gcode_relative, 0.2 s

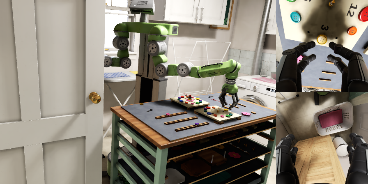R 477 -338 80, 0 0 -100, 49 87 0, 126, tips 18 -74 147, 18 74 147, -18 74 147, -18 -74 147. L -13 746 69, -14 1 -99, -7 -100 0, 31, tips 18 23 146, 18 -24 146, -18 -23 147, -18 23 147. Base. Camera 1427 1282 522, -71 -65 -27, -69 72 6

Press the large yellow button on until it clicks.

T2 G91 G1 X0.4 Y0.1 Z-0.4 A0.0 B0.0 C0.0 S23.0
T2 M100 (thumb) 0.0 -4.1 0.0
T2 M100 (index) 0.0 4.9 -0.1
T2 M100 (middle) 0.0 6.2 -0.2
T2 M100 (ring) 0.0 -5.9 0.1
